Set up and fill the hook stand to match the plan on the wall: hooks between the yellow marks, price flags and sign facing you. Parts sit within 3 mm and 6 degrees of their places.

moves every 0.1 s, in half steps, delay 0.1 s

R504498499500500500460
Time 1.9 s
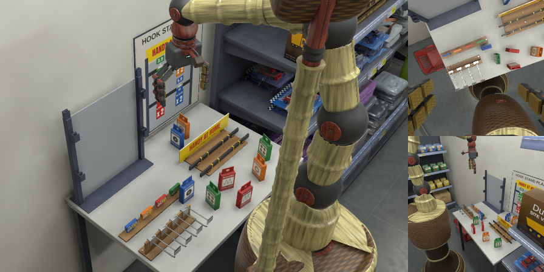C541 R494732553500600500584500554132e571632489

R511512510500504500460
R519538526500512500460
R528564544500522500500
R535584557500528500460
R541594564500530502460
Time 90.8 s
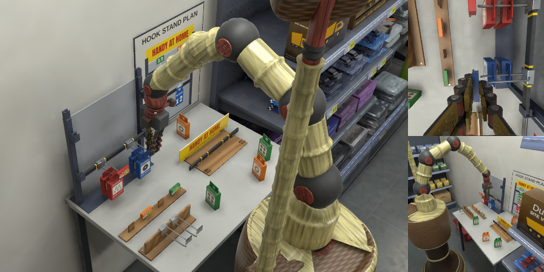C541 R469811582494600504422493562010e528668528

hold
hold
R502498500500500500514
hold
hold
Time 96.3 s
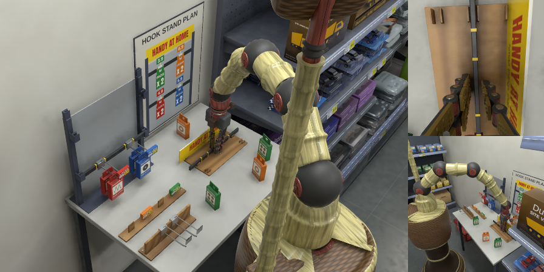C541 R528857637500600500422500563017e551708572

R501496498
hold
hold
hold
hold
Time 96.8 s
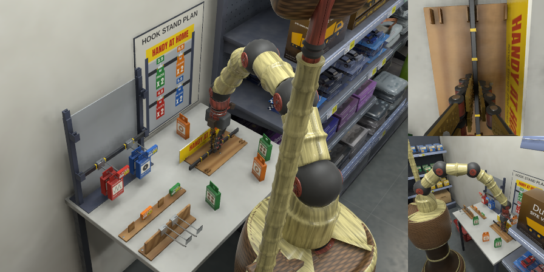C541 R528857637500600500422500563007e551708572

hold
hold
hold
R501494498
hold
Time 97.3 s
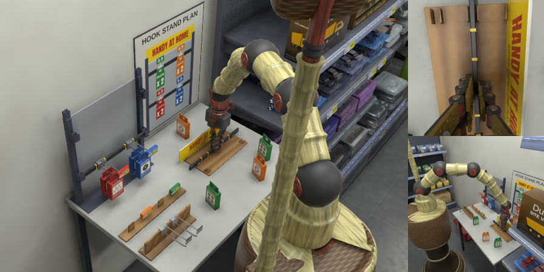C541 R528857637500600500422500563007e551708572

hold
hold
hold
hold
hold
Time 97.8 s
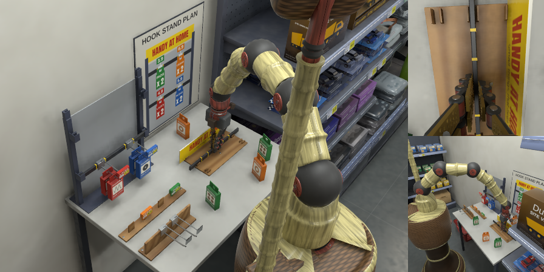C541 R528857637499600499422500563007e551708572

hold
hold
hold
hold
hold
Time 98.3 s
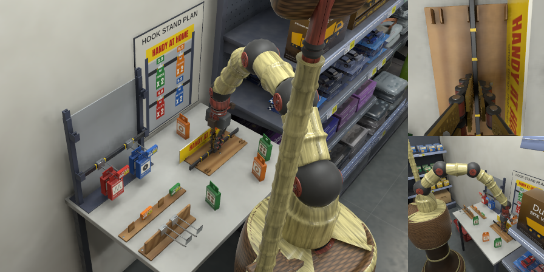C541 R528857637499600499422500563007e551708572

hold
R501474498
R501450498
R498422490
R491406480
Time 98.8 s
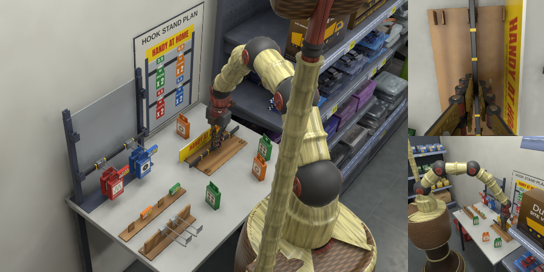C541 R529853638499600500423500563007e552704571

R476396465
R466394449
R458394443
R454396442
R446402442
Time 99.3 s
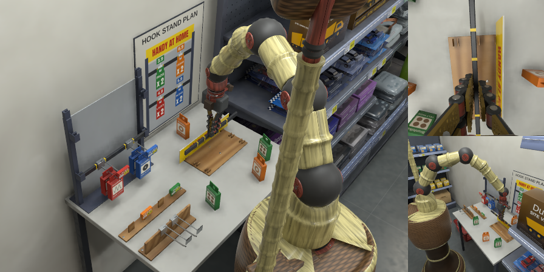C541 R522826628500600501423499563007e551682558

R437406442
R426412445
R420416446
R416420447498498500500
R414422448
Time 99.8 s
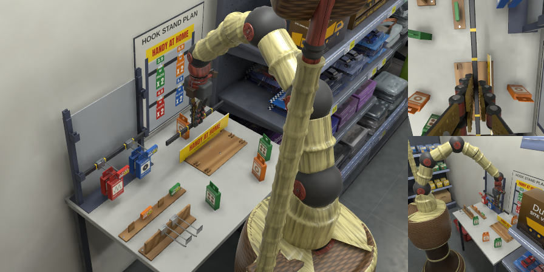C541 R504802613500600500423500563007e546666542

R412422448
R413422450
R415424450
R411424451
R405430452
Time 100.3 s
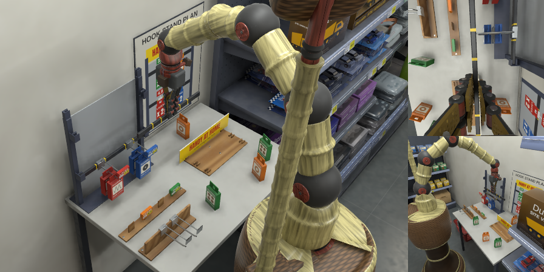C541 R481782599500600500422500563007e540658530

R402438455
R395452461
R392460466
R400474472
R412482479
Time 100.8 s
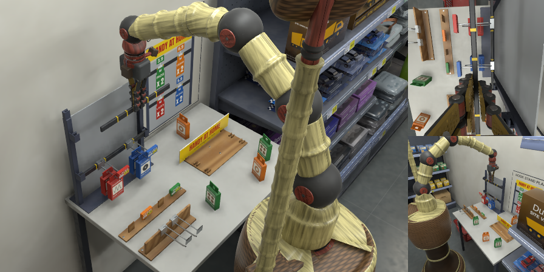C541 R453768588501600500422501563007e528660525

R436490485
R458492490
R483494496
hold
hold
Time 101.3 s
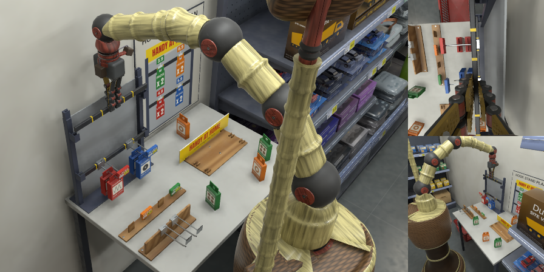C541 R436766585500600500422500563007e519666525

hold
hold
hold
R504496499
hold
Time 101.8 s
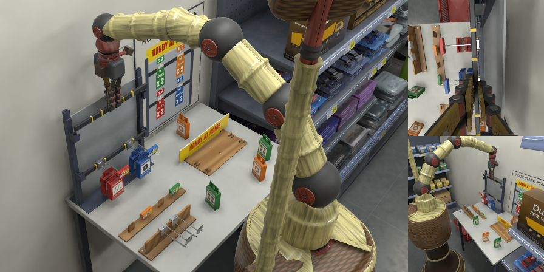C541 R436766585500600500422500563007e519666525

hold
hold
R504496499
hold
hold
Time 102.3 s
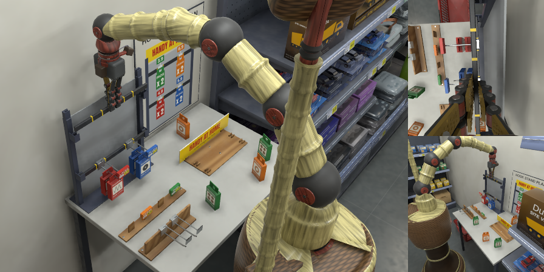C541 R437766585500600500422500563007e519666525

hold
hold
hold
hold
hold
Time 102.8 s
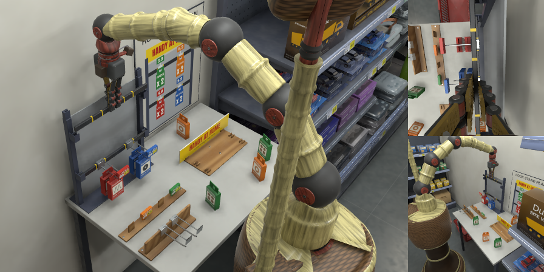C541 R437766585500600500422500563007e519666525

R497504505
R492512508
R494518508
R499514502502500500500
R504514499
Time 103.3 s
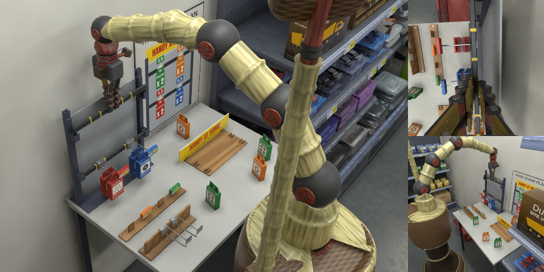C541 R435769586500600499422500563007e517669527

R505512497
R504514499
R502516500
R502516500
R504512499
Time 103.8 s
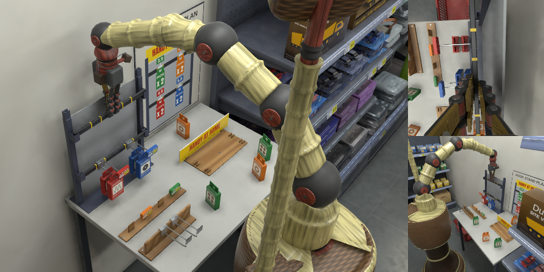C541 R435774586500600500422500563007e516670527

R504504499
R504498501
hold
hold
hold
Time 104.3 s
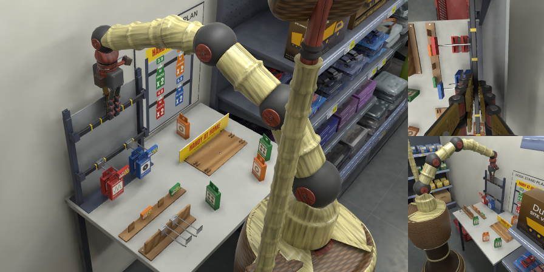C541 R435776586500600500422500563007e516671527

hold
hold
hold
hold
hold
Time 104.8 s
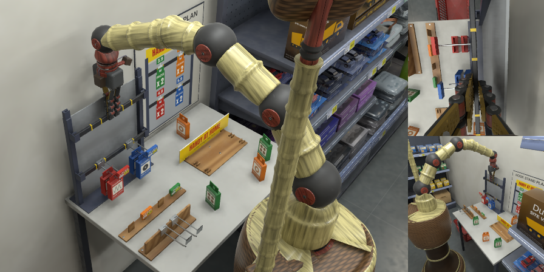C541 R435776586500600500422500563007e516671528

hold
hold
hold
hold
hold
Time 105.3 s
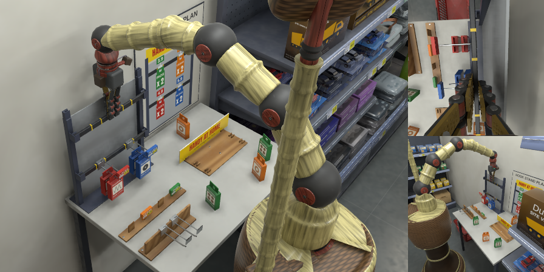C541 R435776586500600500422500563007e516671528

hold
hold
hold
hold
hold
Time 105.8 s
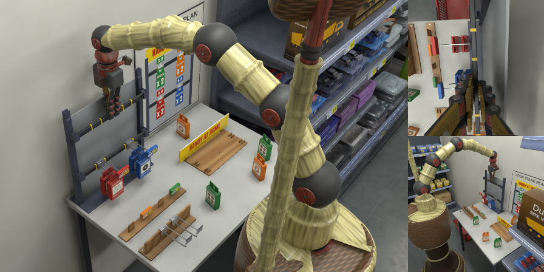C541 R435776586500600500422500563007e516671528

R504496499
hold
hold
hold
hold
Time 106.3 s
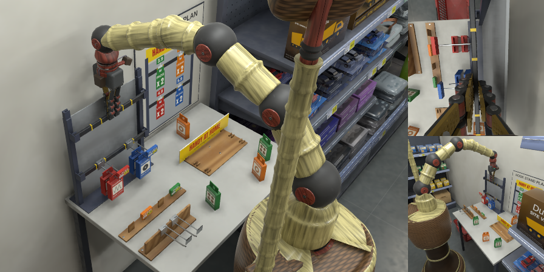C541 R435776586500600500422500563007e516671527

hold
hold
hold
hold
R504496499500500500513
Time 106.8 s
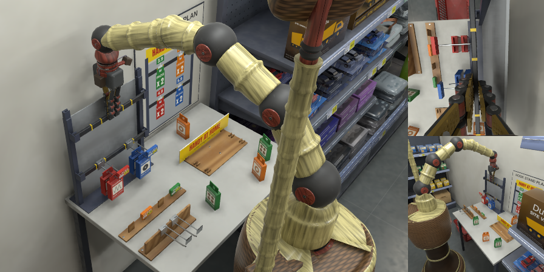C541 R435776586500600500422500563007e516671527

hold
hold
hold
hold
hold
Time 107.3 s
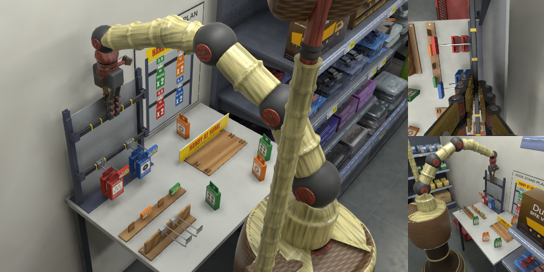C541 R435776586500600500422500563010e516671527

hold
hold
hold
hold
R505466497500502500500
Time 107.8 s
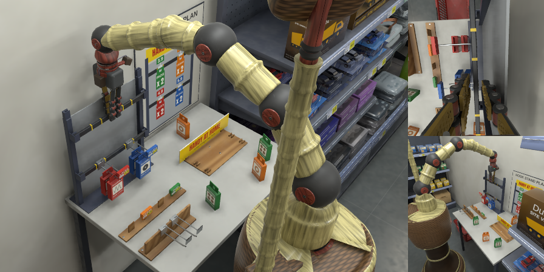C541 R435776586500600500422500563021e516671527

R513440488500506500504
R542448464500522502500
R574484435500538502500
R579524422500548502500
R568556418498552500500
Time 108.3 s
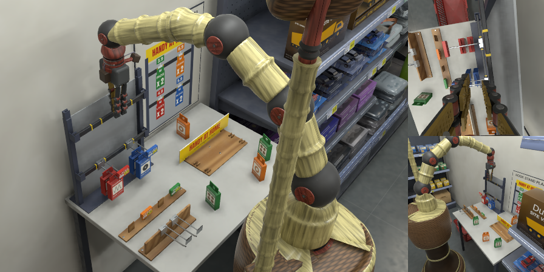C541 R443769579499600501433499574021e524660521

R560576420498552499500
R557578423498550499500
R561578422498550500500
R564576419500552502500
R563574418500552502500
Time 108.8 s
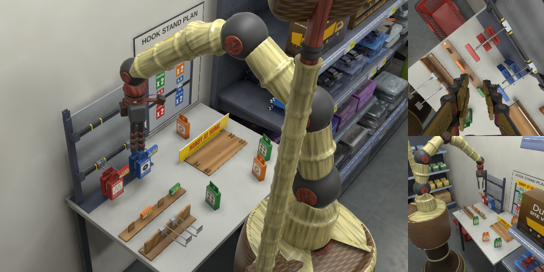C541 R460788557499600500475499597024e532655511

R561574418498550500500
R560576420498550500500
R559576423498552500500
R560576420498552500500
R560574420499550502500
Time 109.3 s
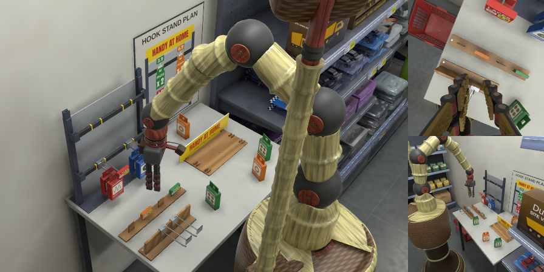C541 R476810536498600501523499597024e533656505

R558568427500546502500
R550560438500540500500
R536544454498530500500
R525528469498520500500
R514512484498510500500
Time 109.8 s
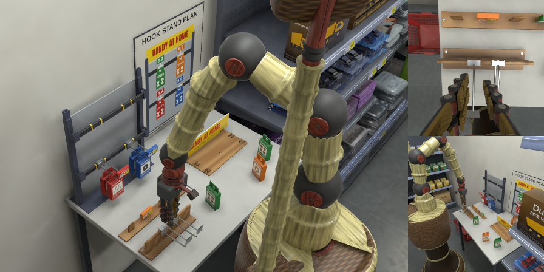C541 R490828518498600502559499581025e529662501

hold
hold
hold
hold
hold
